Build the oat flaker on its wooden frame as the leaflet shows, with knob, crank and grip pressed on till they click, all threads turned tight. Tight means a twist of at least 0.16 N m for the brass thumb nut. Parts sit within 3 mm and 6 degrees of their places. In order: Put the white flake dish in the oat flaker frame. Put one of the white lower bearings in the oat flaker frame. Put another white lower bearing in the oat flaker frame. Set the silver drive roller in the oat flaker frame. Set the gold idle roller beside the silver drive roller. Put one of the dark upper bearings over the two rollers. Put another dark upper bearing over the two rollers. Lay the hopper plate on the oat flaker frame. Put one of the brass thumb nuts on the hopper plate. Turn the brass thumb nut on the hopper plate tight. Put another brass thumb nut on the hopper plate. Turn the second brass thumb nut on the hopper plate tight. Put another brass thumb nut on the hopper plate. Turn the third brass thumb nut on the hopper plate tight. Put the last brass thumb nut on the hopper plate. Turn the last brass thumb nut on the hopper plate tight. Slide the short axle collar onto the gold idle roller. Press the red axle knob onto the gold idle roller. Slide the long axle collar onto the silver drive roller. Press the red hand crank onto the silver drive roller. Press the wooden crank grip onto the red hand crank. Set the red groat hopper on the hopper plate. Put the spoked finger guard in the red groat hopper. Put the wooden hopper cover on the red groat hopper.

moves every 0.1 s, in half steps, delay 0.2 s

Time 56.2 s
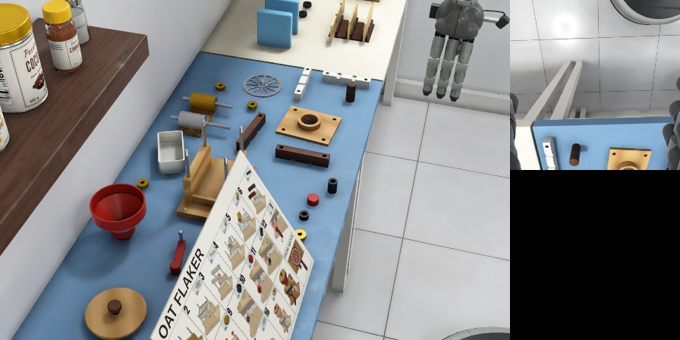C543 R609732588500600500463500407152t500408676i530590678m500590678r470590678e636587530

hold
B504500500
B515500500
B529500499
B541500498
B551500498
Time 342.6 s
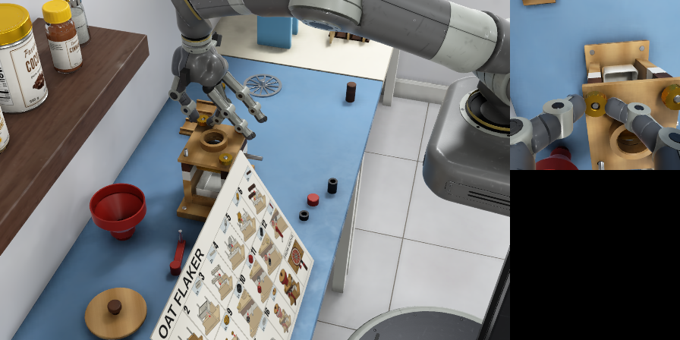C543 R469734548500600500591500459019t500478675i530626656m500520677r470625656e524623477

Rt500497500i500501499m500502500
R501500502t500497500i500501499m500503500
Rm500502500
Rt500498500
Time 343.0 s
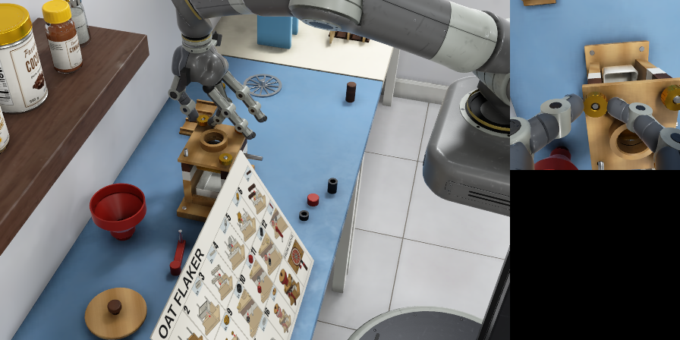C543 R469734548500600500591500459026t500475676i530625656m500524678r470625657e524623477

R500500500500498500500t500498500m500501500
R500498500500464500500m500501500
R500494500500418500500m500501500
R500494500500394500500t500499500i500500501m500501500e517462534
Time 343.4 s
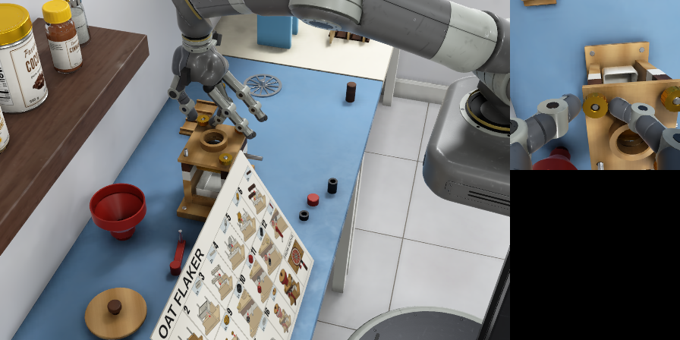C543 R469733548500600500595500469029t500473676i530624656m500525678r470625657e525622478

R500496500500388500500
R500498500500386500500
R500498500500386500500i500499501
R500500500499386498500
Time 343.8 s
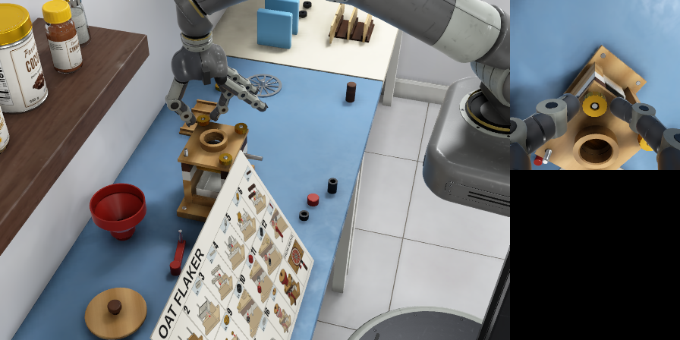C543 R469733548500600501586500551031t500472676i530625657m500526678r470625657e528613487

R500500500499386498500
R500498500500386500500
R502498499498388501500
R500498500498388501500
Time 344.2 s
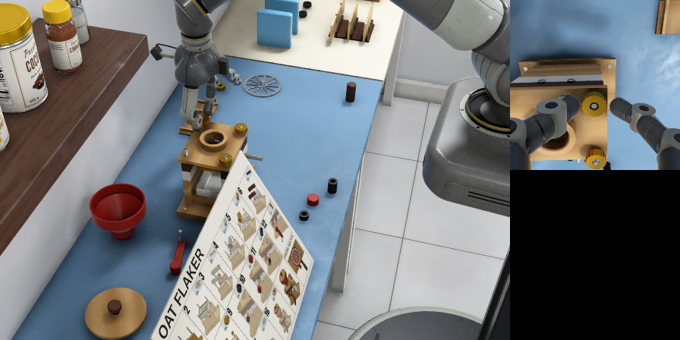C543 R469733548500600501515499599031t500472676i530625657m500526678r470625657e532607497

R498500501500386500500
R500500500500386500500e511490536
R502500499500388500500
R502500499500388500500
